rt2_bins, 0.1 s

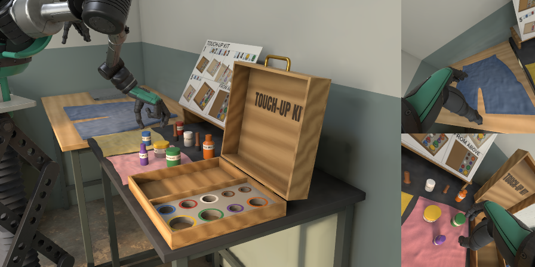R 339 -331 147, 1 -2 -100, 76 -65 2, 48, tips 15 15 124, 24 78 125, 6 79 125, -10 40 66, -21 39 59. L 478 287 383, 0 0 -100, -100 1 0, 96, tips 15 12 123, 21 -106 124, 4 -106 125, -13 -107 122, -28 -104 102. Base. Camera -451 -1261 509, 70 64 -31, 66 -75 -3

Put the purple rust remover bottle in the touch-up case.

0 125 135 119 128 128 126 127 128 128 128 128 128 128 128 128 128 128 128 128 128 128 128 128 128 128 128 128 128 0 128 128 128 128 128 128 128 128 128 128 128 128 128 128 128 128 128 128
